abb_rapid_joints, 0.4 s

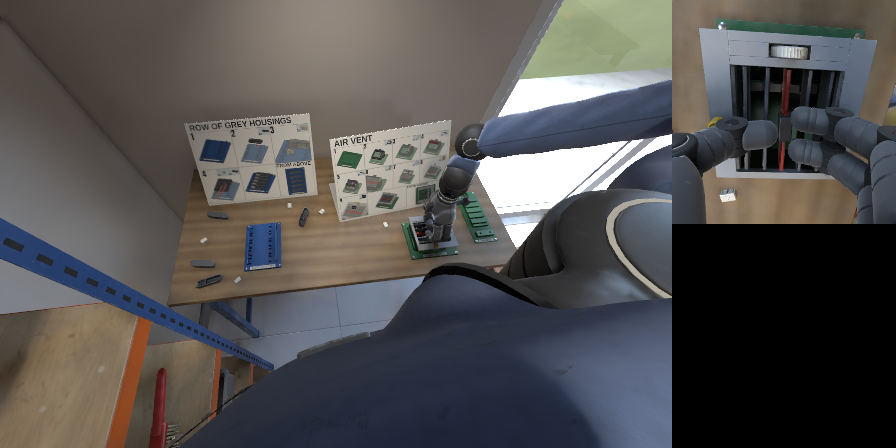R joints 83 86 -121 122 -58 -18 -39, 397 -552 903, -3 1 -100, -94 35 4, 9, tips 0 -17 159, 15 15 160, -15 15 160. Torso joints 919. Camera 114 -43 1720, 47 -24 -85, -47 -88 0
MoveAbsJ [82.5,85.8,-121.2,122.0,-57.6,-18.5,-38.7], vmax, fine, tool0;
g_MoveTo 9.0;
Set_thumb [0.0,-16.7,158.8];
Set_index [15.2,14.7,159.8];
Set_middle [-15.2,14.8,160.0];
Set_torso [918.9];

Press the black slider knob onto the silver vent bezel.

MoveAbsJ [82.5,85.7,-121.2,121.8,-57.4,-18.4,-38.8], vmax, fine, tool0;
g_MoveTo 9.1;
Set_thumb [0.0,-16.8,158.8];
Set_index [15.2,14.8,159.7];
Set_middle [-15.2,15.0,159.9];
